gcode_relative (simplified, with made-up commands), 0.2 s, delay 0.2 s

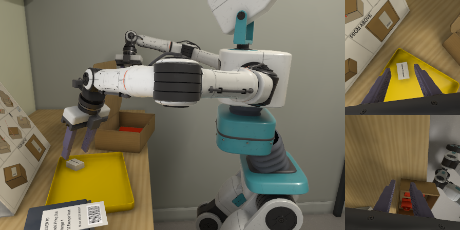R 578 -278 968, 0 37 -93, -100 0 1, 38. L 573 253 862, 40 -18 -90, -44 -90 -1, 61. Base. Camera 181 967 1201, 12 -96 -27, -99 -14 3

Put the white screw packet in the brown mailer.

T2 G91 G1 X-0.5 Y0.0 Z-7.5 A0.0 B0.0 C0.0 S41.7
